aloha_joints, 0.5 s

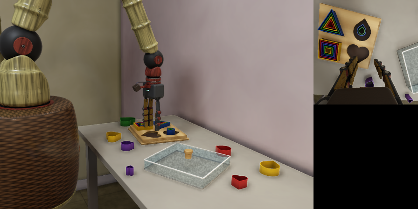R joints 1 21 33 102 1 24 -5, 531 -4 82, 0 0 -100, 7 -100 0, 55. Torso joints 333. Base. Camera -90 -1054 446, 51 83 -22, 86 -52 2
[0.011, 0.369, 0.571, 1.775, 0.010, 0.418, -0.087, 0.42, 0.333, 0.000, 0.000, 0.000]

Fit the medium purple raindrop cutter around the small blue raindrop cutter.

[0.058, 0.208, 0.673, 2.010, 0.010, 0.255, -0.417, 0.42, 0.333, 0.000, 0.000, 0.000]
